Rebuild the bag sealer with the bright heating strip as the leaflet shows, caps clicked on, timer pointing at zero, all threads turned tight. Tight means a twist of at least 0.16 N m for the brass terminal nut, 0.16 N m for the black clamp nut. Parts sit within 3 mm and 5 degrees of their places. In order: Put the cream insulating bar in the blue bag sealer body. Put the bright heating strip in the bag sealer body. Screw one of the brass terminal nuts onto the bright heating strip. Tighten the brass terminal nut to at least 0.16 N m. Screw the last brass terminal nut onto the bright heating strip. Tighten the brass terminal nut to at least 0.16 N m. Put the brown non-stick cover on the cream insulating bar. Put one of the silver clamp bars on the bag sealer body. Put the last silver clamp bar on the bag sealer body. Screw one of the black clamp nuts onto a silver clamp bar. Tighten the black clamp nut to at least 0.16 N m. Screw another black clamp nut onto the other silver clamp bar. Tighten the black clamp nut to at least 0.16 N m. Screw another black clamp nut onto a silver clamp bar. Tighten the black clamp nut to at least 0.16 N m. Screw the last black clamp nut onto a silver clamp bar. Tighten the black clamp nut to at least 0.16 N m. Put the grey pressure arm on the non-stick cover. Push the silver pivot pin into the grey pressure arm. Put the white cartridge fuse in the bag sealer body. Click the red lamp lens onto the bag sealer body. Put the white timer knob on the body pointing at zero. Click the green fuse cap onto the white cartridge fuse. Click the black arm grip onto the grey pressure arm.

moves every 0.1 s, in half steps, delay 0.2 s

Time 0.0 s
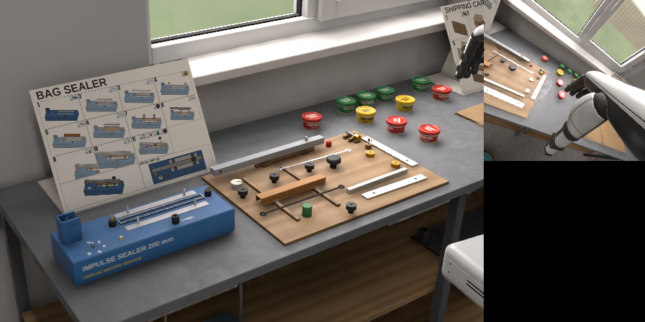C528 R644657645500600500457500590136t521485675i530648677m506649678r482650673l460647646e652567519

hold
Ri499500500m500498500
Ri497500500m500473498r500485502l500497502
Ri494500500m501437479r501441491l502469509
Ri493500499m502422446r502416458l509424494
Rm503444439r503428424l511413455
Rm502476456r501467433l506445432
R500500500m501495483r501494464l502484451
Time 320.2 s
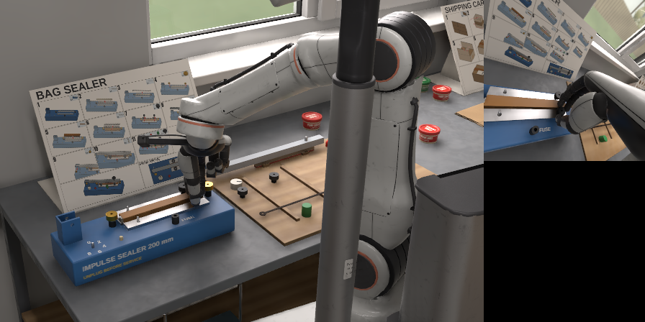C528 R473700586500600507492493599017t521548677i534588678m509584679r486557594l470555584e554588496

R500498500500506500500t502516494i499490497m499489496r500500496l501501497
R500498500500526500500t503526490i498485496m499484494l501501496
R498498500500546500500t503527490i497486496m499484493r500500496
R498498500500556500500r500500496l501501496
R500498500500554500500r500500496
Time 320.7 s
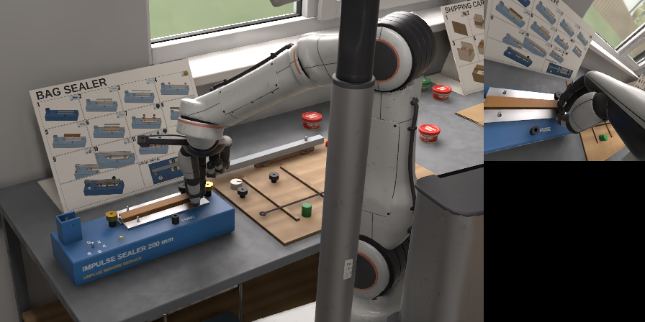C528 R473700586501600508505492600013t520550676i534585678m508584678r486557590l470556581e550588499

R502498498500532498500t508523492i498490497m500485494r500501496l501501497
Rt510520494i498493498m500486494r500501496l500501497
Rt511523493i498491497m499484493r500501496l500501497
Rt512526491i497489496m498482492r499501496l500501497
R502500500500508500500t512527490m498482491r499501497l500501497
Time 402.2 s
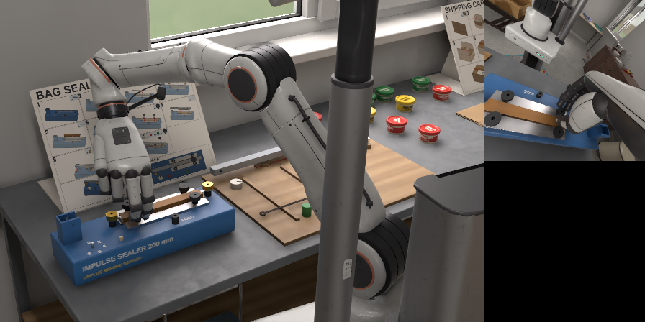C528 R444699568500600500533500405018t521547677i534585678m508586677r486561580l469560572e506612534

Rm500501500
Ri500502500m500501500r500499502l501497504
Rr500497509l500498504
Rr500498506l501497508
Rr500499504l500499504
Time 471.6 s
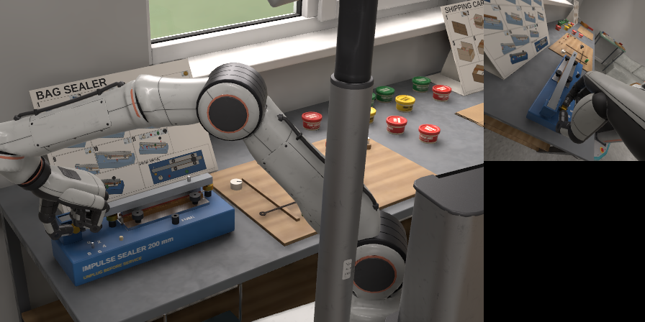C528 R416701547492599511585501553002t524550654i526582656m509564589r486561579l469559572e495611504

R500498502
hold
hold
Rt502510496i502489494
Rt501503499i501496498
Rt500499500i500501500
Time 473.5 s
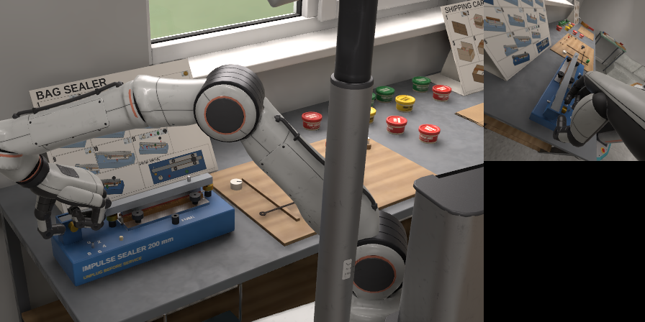C528 R415701547492599511585501553018t525538655i525592656m509562604r486558590l470554582e494612504

R511490487r500500503
R519480481500498500500i500497500r500499502
R534468500t500503500i500495500
R548462530498496498500t500503500
R565470555496494498500t500503500i501496500
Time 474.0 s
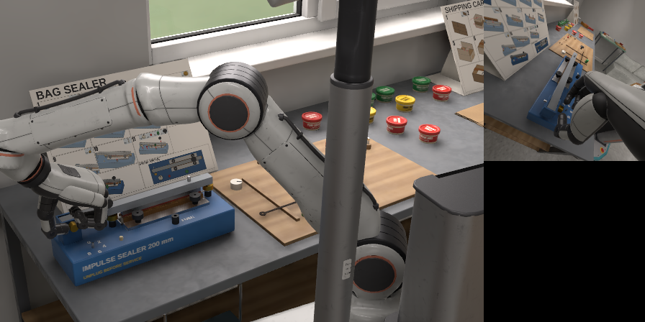C528 R418698545492599511584501554012t525543655i525591657m509561605r486557594l470555584e498608503

R579482566496494496500t500503500
R586488570496494496500t500498500i500499500
R586490570496492496500t500502498i500496498m500500499r500500499l501500499
R586490570498492494500t500501500i500499500m499500500r499500500l501500500
R584490570498492494500t500503499i500497499r500500499
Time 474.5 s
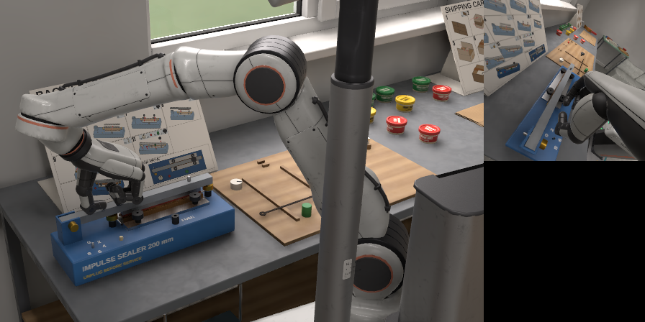C528 R437693561493600507581502559008t525545655i525586657m509562605r486557594l470555584e515598507

R584490570498492494500t500507498i501494498m500500496r500501497l500501497
R586492570498492494500t500501500i500501500m500501501r500500501l500500501
R586492572498492496500r500500501l500500501
R586492572500494496500
R584496570500494496500m500500501
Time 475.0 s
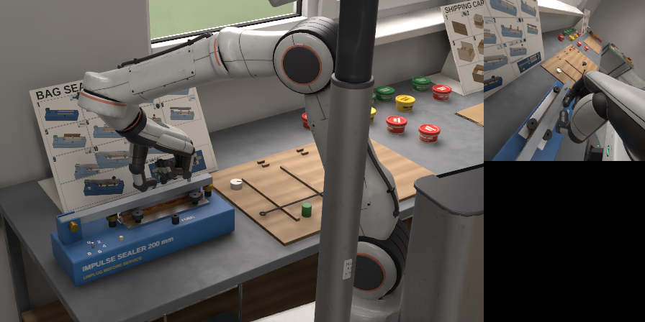C528 R460691580496600502575502566001t525550653i526583655m509562604r486557593l470555584e529592509

R584500570500494494500
R586502570500494494500
R586506572500492496500
R584508570498492496500
R586510572498492494500
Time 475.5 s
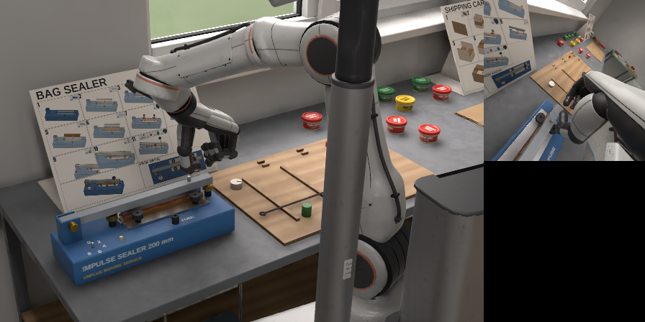C528 R485691600499600499570502571004t525548654i526586656m509562606r486557594l470555584e538590510

R586510572500494494500
R586512572502494496500
R584512570502492496500
R584512570500492494500
R582510570500492494500
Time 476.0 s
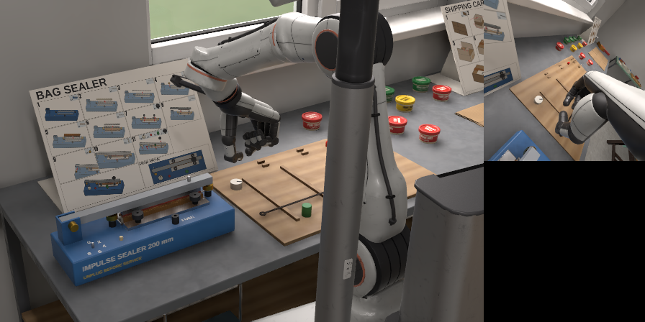C528 R505694618502600495565502576004t525548654i526586656m509562606r486557594l470555584e542591515

R582510570500492494500
R584510570502492494500
R584512572502492494500
R584512570500492496500
R586512572500492496500
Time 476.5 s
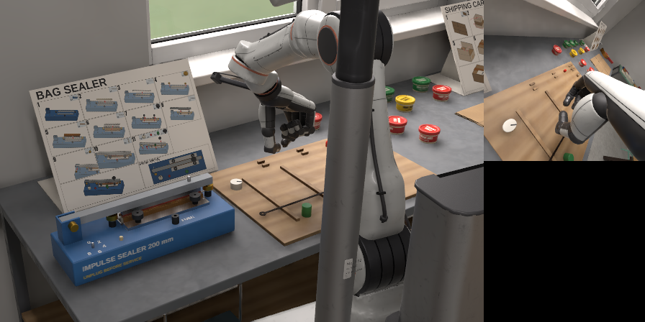C528 R528698636507600493559502581004t525548654i526586656m509562606r486557594l470555584e544593524

R586510570502492494500
R582510570502492494500
R582510570502492494500
R586512572502492494500
R584512570502492494500
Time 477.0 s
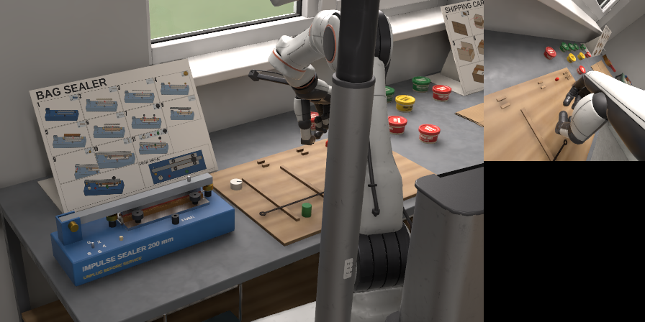C528 R550701655511599491553502585005t525548654i526586656m509562606r486557594l470555584e548598537

R584512570502494494500
R586512572502492494500
R584512570502492494500
R581512568502492494500
R575514562502492496500
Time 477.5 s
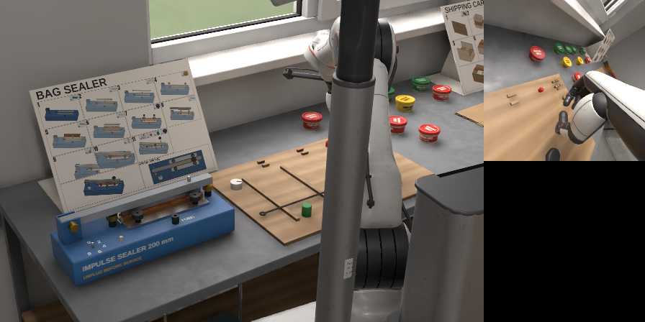C528 R573705674516598490546502589005t525548654i526586656m509562606r486557594l470555584e554608553

R554522545502494496500
R531526527
R511518511
hold
hold
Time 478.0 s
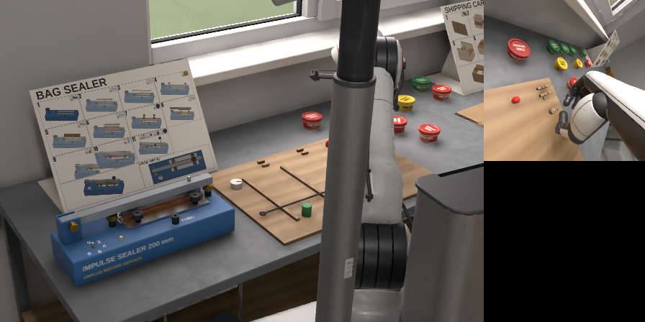C528 R588711686519598489542502591005t525548654i526586656m509562606r486557594l470555585e559617562

hold
hold
hold
R498498496
hold
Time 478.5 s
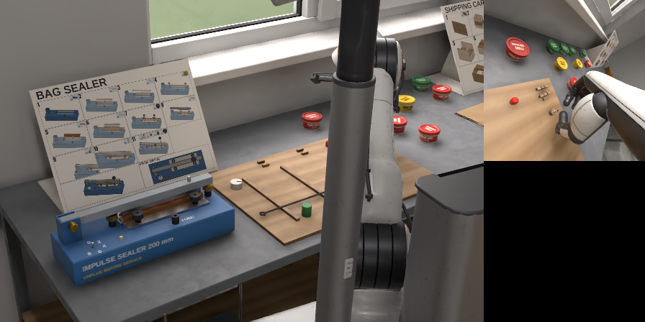C528 R588711686520598490542500591005t525548654i526586656m509562606r486557594l470555585e559617561

R498496498
hold
hold
R500514498
R500530498
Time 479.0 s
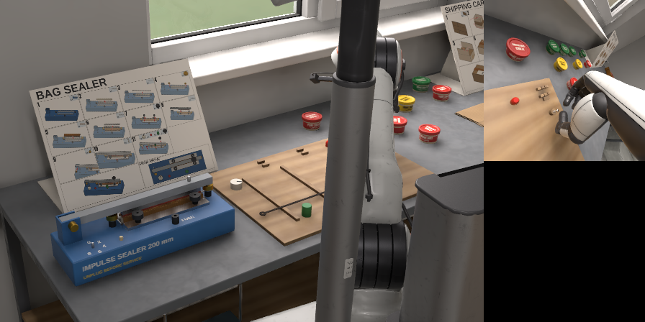C528 R588711686520598491542500591005t525548654i526586656m509562606r486557594l470555584e559616561

R500536498
R500528498
R500516496
hold
hold
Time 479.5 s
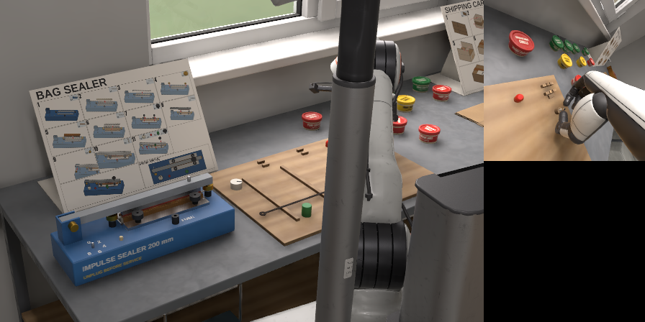C528 R588718686520598490542501591005t525548654i526586656m509562606r486557594l470555585e559619563

Rt500503500i500498500
Rt500505500i500496500
hold
Rt500503500i500495500
Rt499502500i500495500
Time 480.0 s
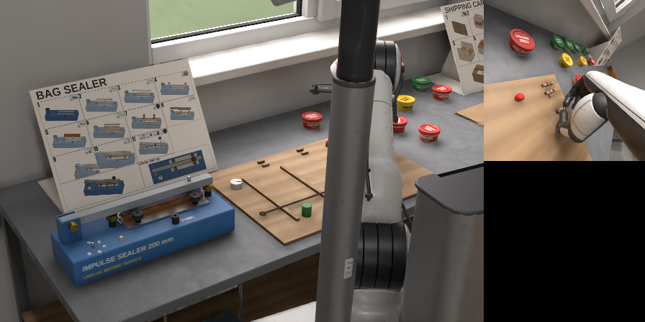C528 R588718686520598490542500591000t525552654i526583656m509562605r486557594l470555585e559618563

Rt500502500
Rt500503500i501495500
Rt500499500i500499500
Rt500501499i500498498m500500499r500500499l500500499
Rt501503498i501496497m500500495r500500496l501500496
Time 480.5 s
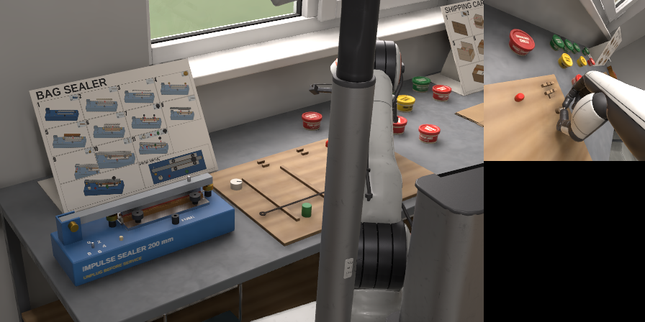C528 R588718686520598491542500591000t524554655i526579657m509562605r486557594l470555585e559618563

R500496498t501505497i501495497l501501496
R500492498m500500495r500500496l501501496
R500486498t501505498m500500495r500500496l501501496
R500482498r500500496
R500482498m500500496r500501496l500501497
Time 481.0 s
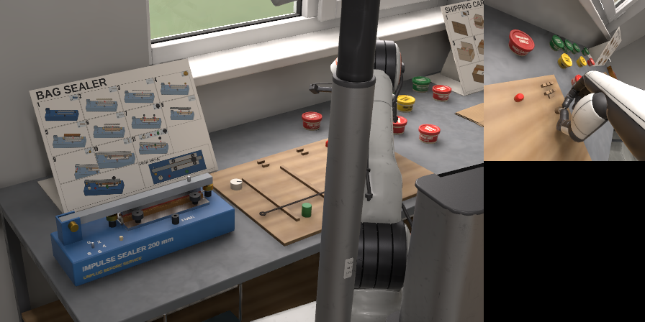C528 R588716686520598491542500591000t525554653i526578656m509562598r486557588l470556578e559618563

R500482498m500500496r500501496l500501497
R500478498
R500472498m500500496r499501496l500501497
R500470498
R500480498m500501497r499501497l500501498
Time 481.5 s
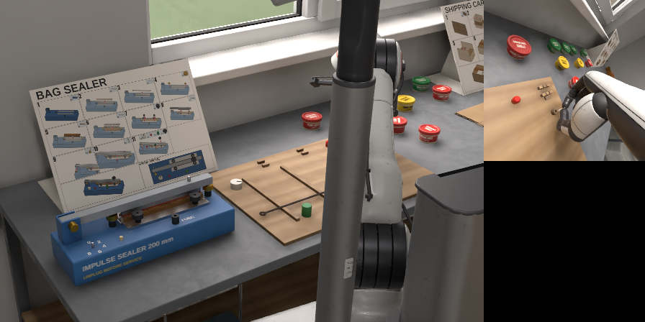C528 R588711686520598491542500591000t525555654i526578656m509562592r486558582l470558574e559617562

R500492498
Rm500502498r500502499l500501499
hold
R496496494
R483492481r499502499
R466486466500502502500
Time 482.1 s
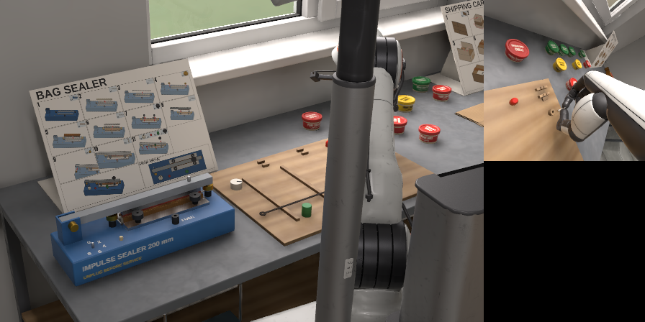C528 R588709686520598490542500591000t525555654i526578656m509564589r486560580l469559572e559616561

R445480447500504502500
R431476431500506502500
R424476424500506502500
R422476422498506504500
R422480422
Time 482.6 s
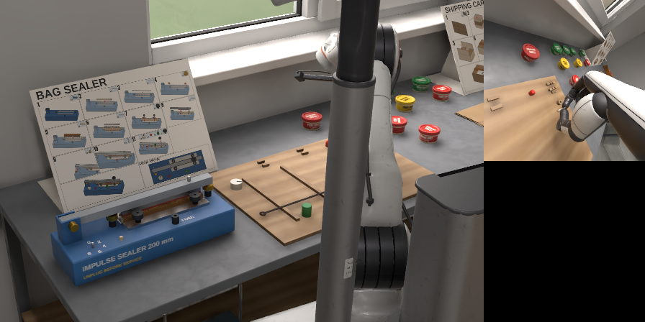C528 R571704670517598492546499589000t525555654i526578656m509564589r485561579l469560572e553605548

R422482424496504502500
R420484420496506504500
R422484422498506504500
R424484424498504504500
R422484422496506504500
